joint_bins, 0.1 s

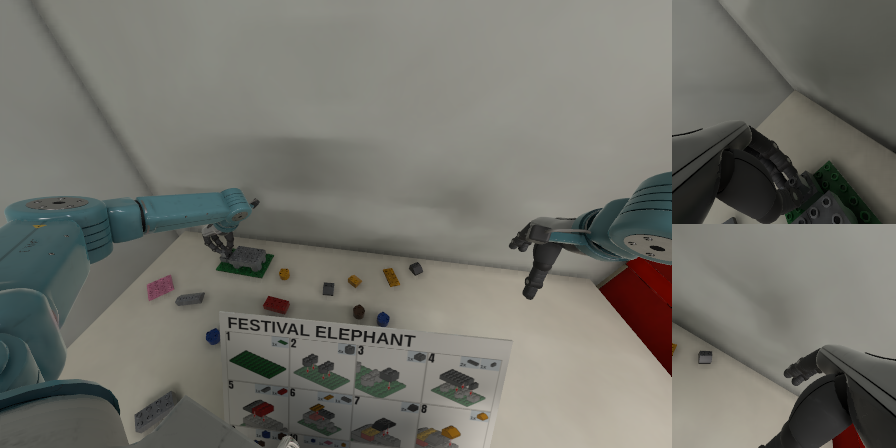R joints 99 47 -86 115 -121 81 -110, 526 -178 259, 0 0 -100, 100 0 0, 96, tips 15 -12 123, 21 106 124, 4 106 125. L joints 76 64 -92 79 53 -88 126, 462 557 59, 0 0 -100, 21 -98 0, 10, tips 15 -35 124, 23 -59 125, 5 -59 125. Torso joints 301. Base. Camera 148 34 585, 70 30 -65, 40 -92 0

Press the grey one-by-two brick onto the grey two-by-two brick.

128 128 128 128 128 128 128 255 128 128 128 128 128 128 128 128 128 127 128 128 128 127 130 128 0 128 128 128 128 128 128 128 128 128 128 128 128 128
